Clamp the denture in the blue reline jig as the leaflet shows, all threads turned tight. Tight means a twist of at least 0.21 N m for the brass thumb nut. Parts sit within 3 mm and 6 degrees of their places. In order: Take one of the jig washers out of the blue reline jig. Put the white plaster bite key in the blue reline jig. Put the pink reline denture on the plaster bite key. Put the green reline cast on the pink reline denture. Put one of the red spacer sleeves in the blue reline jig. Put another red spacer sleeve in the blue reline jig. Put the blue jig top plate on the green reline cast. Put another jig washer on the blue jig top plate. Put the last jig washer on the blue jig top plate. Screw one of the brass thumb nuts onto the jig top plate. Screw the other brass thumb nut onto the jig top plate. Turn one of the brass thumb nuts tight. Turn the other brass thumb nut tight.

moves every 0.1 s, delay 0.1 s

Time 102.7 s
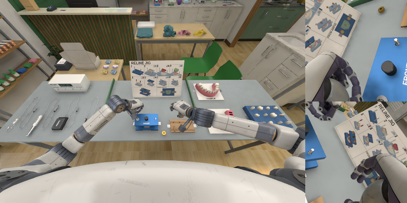C555 R538642330499597525442480579039t515520624i523573625m506574625r490540566l479539560e628586266 L478654338500600500432500427000t518460606i520449608m507457572r490460564l479461558e403621264 E500554

L477514510500493500500t499512501i497483500m500500502r500500502
L468520514500490500500t500513501i498484500
L463524516500488500500t500510501m500500502
L464524516500488500500t500505500
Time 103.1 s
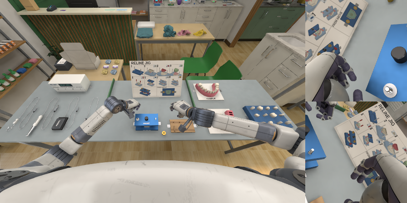C555 R538642330499597525442480579039t515520624i523573625m506574625r490540566l479539560e628586266 L469659342500600500439500421011t517471607i517433608m507457573r490460566l478461559e400620262 E500554

L473522512500491500500t500502499
L486518506500495500500
L496511502
hold
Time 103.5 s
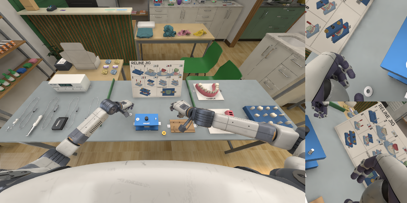C555 R538642330500597525442480579039t515520624i523573625m506574625r490540566l479539560e629586266 L458669347500600500450500414018t517476606i517430608m507457575r490460566l478461559e399620259 E500554

hold
hold
L500507500
L500513500
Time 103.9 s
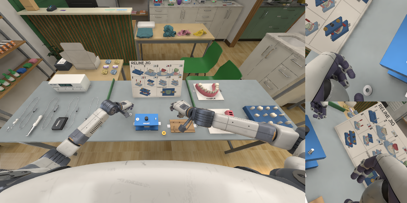C555 R538642330500597525442480579039t515520624i523573625m506574625r490540566l479539560e628586266 L458670347500600500450500413018t517476606i517430608m507457575r490460566l478461559e399620258 E500554

L500516500
L500516500
L500515500
L500511500
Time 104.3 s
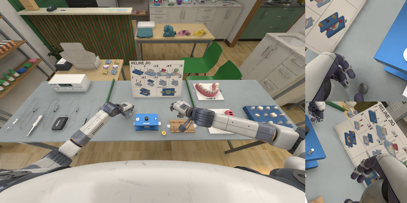C555 R538642330500597525442480579039t515520624i523573625m506574625r490540566l479539560e628586266 L458675347500600500450500414018t517476606i517430608m507457575r490460566l478461559e401622258 E500554

L500509500
L500508500
L500505500
hold
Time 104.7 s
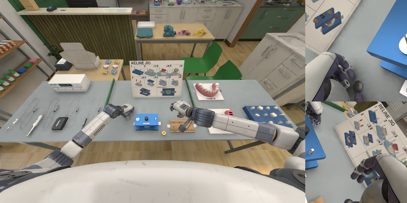C555 R538642330500597525442480579039t515520624i523573625m506574625r490540566l479539560e628586266 L458680347500600500450500414018t517476606i517430608m507457575r490460566l478461559e402622258 E500554

hold
Lt500495500i500504500
hold
Li500504501
Li500504501
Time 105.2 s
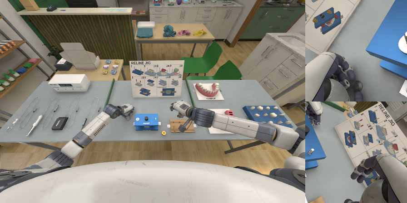C555 R538642330500597525442480579039t515520624i523573625m506574625r490540566l479539560e628586267 L458680347500600500450500414013t517473606i517433607m507457575r490460566l478461559e402622257 E500554

Lt500499500i500504501
Lt500498500i500505500
Lt500497500i500505500
Lt500499500i500502500
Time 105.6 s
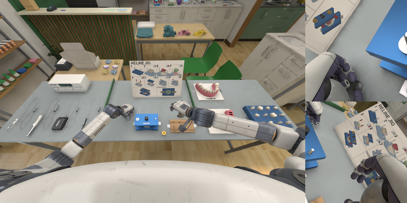C555 R538642330499597525442480579039t515520624i523573625m506574625r490540566l479539560e628586267 L458680347500600500450500414008t517471606i518438607m507457575r490460566l478461559e402622258 E500554

Lt500499499i500502499m500500499r500500499
Lt501497498i501503498m500500497r500500497l501500498
hold
Lt501496499i501505499m500500497r500500497l501500497
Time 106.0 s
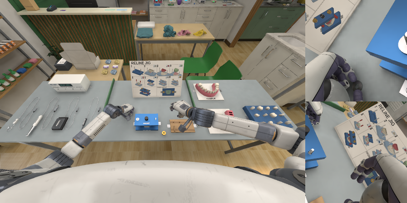C555 R538642330500597525442480579039t515520624i523573625m506574625r490540566l479539560e628586267 L458680347500600500450500414007t518470606i518438607m507457573r490460564l479461558e402622258 E500554

Lt500497499m500500497r500500497
Lm500500497l500500498
Lm500500497r500500497l500500498
hold
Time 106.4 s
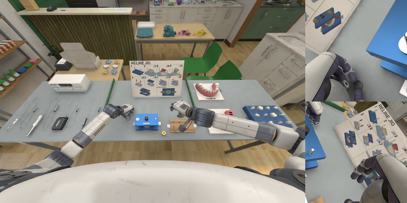C555 R538642330500597525442480579039t515520624i523573625m506574625r490540566l479539560e628586267 L458680347500600500450500414007t518470607i518438608m507457569r491460561l479461555e402622258 E500554

L500497500m500500497r499499498l500499498
L500491500
L500486500
L500484500t499497498m500499499r500499499l500499499
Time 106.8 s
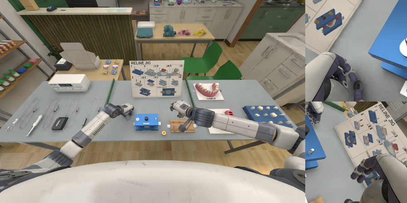C555 R538642330500597525442480579039t515520624i523573625m506574625r490540566l479539560e628586266 L458678347500600500450500414007t518470607i518439608m507457566r490459559l479460553e401622257 E500554

L501482500
L502481500
L504479499500501500500
L506477498500502500500
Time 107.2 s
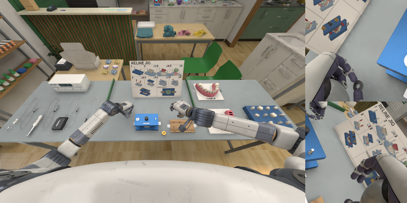C555 R538642330500597525442480579039t515520624i523573625m506574625r490540566l479539560e628586267 L458670347500600500450500414007t518469607i518439609m507456565r490459558l478459552e400621258 E500554

L511475496500504500500
L517474493500506500500
L527476490500508500500
L535480487500510500500
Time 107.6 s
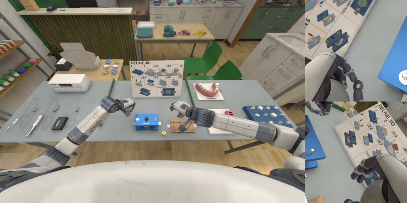C555 R538642330500597525442480579039t515520624i523573625m506574625r490540566l479539560e628586266 L464660345499600500444500417007t518469607i518439609m507456565r490459558l478459552e399620260 E500554

L542485484499512500500
L545488482499514500500
L548489481500515499500
L548490482500515499500
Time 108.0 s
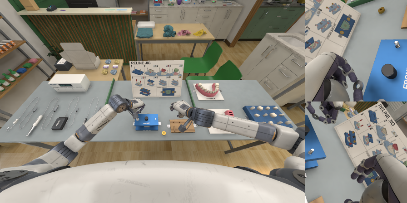C555 R538642330500597525442480579039t515520624i523573625m506574625r490540566l479539560e628586266 L482653338499600500430499429007t518469607i518439609m507456565r490459558l478459552e404621266 E500554

L547492482500515500500
L544495483500513500500
L537501486500511500500
L528508489499509500500
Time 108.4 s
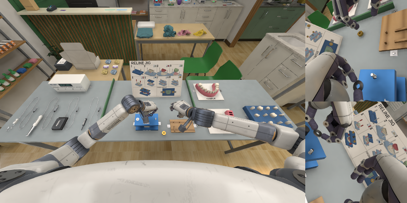C555 R538642330500597525442480579039t515520624i523573625m506574625r490540566l479539560e628586266 L501651330500600500417500444007t518469607i518439609m507456565r490459558l478459552e414623272 E500554

L516513494
L506514498500502499500
L501509499
hold
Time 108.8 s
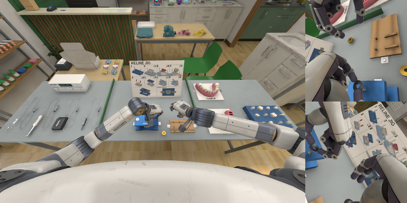C555 R538642330500597525442480579039t515520624i523573625m506574625r490540566l479539560e628586266 L507656328500600500413500450007t518469607i518439609m507456565r490459558l478459552e419625273 E500554

L500500500
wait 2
L499501501
L499502501
L499503501
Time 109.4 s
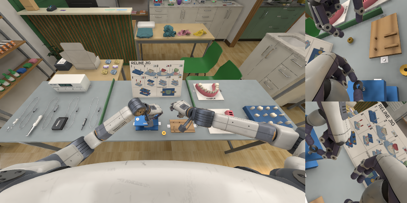C555 R538642330500597525442480579039t515520624i523573625m506574625r490540566l479539560e628586266 L507656328500600500413500450007t518469607i518439609m507456565r490459558l478459552e419625272 E500554

L500504501
L500505500
L500505500
L500505500
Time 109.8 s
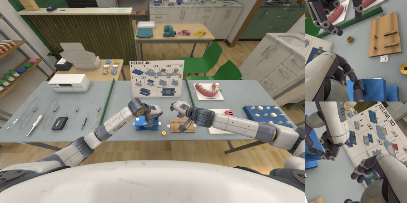C555 R538642330500597525442480579039t515520624i523573625m506574625r490540566l479539560e628586266 L507657328500600500413500450007t518469607i518439609m507456565r490459558l478459552e419625272 E500554

L500504500i501505497r500499499
hold
L500501500
hold
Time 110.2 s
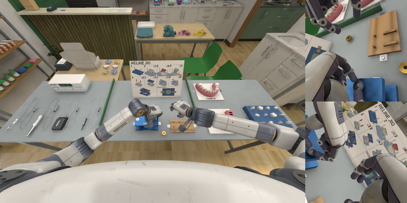C555 R538642330500597525442480579039t515520624i523573625m506574625r490540566l479539560e628586266 L506659328500600500413500450007t518469607i518439608m507456565r490458557l478459552e419625271 E500554

hold
hold
R504505505501501500500 L498503501
R510510511503501500500 L497506502
R517518520505502501500 L498506502
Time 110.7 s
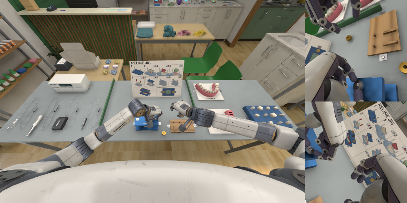C555 R539643331500597526442479579039t515520624i523573625m506574625r490540566l479539560e628587266 L506660328500600500413500450007t518469607i518439608m507456565r490458557l478459552e419625271 E500554

R523524527507503501500 L500505500
R528530531508504501500 L503502498
R529532533509504501500 L504501497
R528530532509504500500
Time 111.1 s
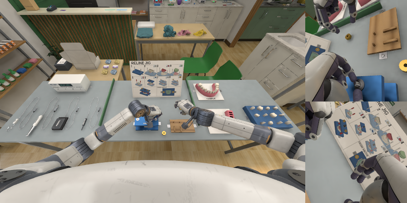C555 R550654343500594535446470579039t515520624i523573625m506574625r490540566l479539560e628589263 L506661329500600500413500450007t517469607i518439608m507456565r490458557l478459552e419625271 E500554

R525527529508503500500 L500501498
R519520521506502501500 L499501498
R513513513504502501500 L498501498t500499499i500504498
R506506506 L499501499i500501500
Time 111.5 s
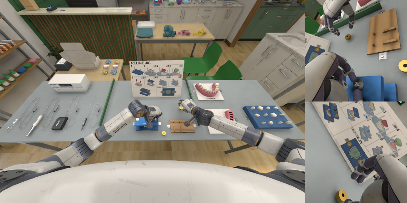C555 R559664354501590544450462578039t515520624i523573625m506574625r490540566l479539560e625597260 L506661328500600500413500450007t517469607i518439608m507456565r490458557l478459552e418625270 E500554

L501501499t500501500i500499500
L501500499t500504500i500497500
Lt500506500i500495500
Lt500506501i499493500m500501504r500501504l500502502
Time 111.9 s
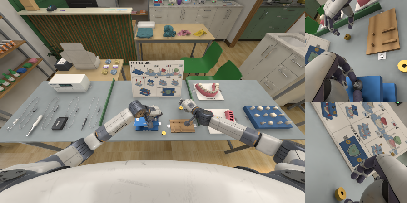C555 R560665355501589545450461578039t515520624i523573625m506574625r490540566l479539560e624598259 L506661328500600500413500450010t517471606i518437608m507456565r490458557l478459552e419625271 E500554

L500498501t500503500m500500506l501502503
L500492501m500500506l501501505
L500486500m499500505r500500502l500500504
L500479500r500500502l500500503
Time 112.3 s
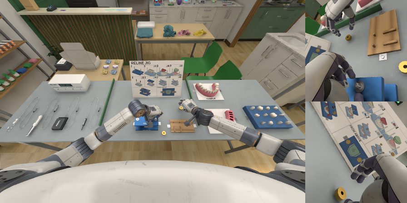C555 R560665355501589545450461578039t515520624i523573625m506574625r490540566l479539560e624598259 L506659328500600500413500450017t517476607i517431608m507456571r490459561l479461556e419625271 E500554

L500474500m500500502r500500502
L500476500r500500502l500500502
L500484500r500500502
L500492500
